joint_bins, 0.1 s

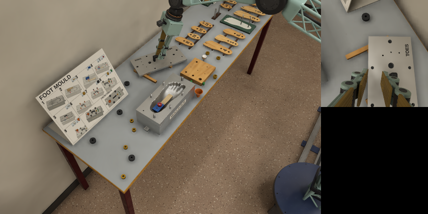R joints 0 71 46 18 54 -65, 1156 79 126, 17 25 -95, 82 -57 -1, 32. Torso joints 204. Base. Camera 434 1081 1187, 36 -50 -79, -81 -59 1

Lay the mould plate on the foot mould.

134 132 122 140 132 110 46 128 128 128 128
